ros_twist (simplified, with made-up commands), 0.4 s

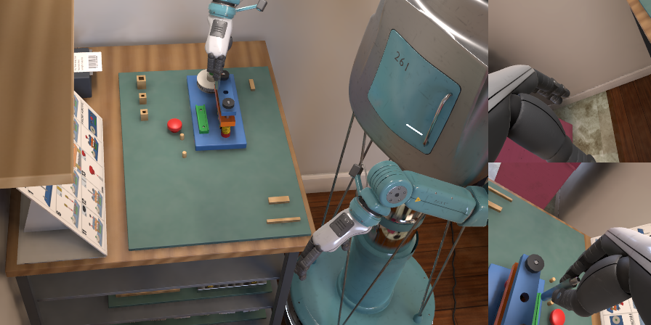R 320 -400 975, 2 2 -100, 74 67 3, 1, tips 16 36 124, 16 58 125, 7 45 63. L 390 124 921, 0 0 -100, -100 0 0, 96, tips 15 12 123, 21 -106 124, 4 -106 125. Base. Camera 1028 626 2105, -41 -51 -76, -83 55 8

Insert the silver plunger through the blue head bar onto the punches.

right_twist: {linear: {x: -0.035, y: 0.016, z: -0.030}, angular: {x: 0.01, y: 0.01, z: 0.12}}
right_gripper: {position: 0.000}
right_thumb: {thumb_x: 0.000, thumb_y: 0.000, thumb_z: 0.000}
right_index: {index_x: 0.000, index_y: 0.000, index_z: 0.000}
right_middle: {middle_x: 0.000, middle_y: 0.000, middle_z: 0.000}
left_twist: {linear: {x: 0.000, y: 0.000, z: 0.000}, angular: {x: 0.00, y: 0.00, z: 0.00}}
left_gripper: {position: 0.096}
left_thumb: {thumb_x: 0.000, thumb_y: 0.000, thumb_z: 0.000}
left_index: {index_x: 0.000, index_y: 0.000, index_z: 0.000}
left_middle: {middle_x: 0.000, middle_y: 0.000, middle_z: 0.000}
cmd_vel: {linear: {x: 0.000, y: 0.000}, angular: {z: 0.000}}
